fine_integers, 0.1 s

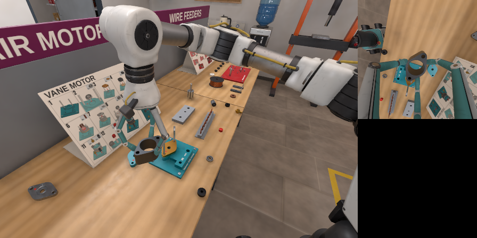R 561 -158 1026, 1 1 -100, 81 -58 0, 56, tips 0 -37 199, 29 17 199, -29 17 199. Base. Camera 463 168 1377, 3 -79 -61, -100 -6 4
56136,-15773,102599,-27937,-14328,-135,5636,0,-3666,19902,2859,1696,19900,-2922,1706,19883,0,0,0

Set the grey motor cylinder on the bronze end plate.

53316,-23609,103266,-26847,-16229,5,4129,0,-2138,19597,1474,510,19501,-1498,345,19390,-1,-14,2
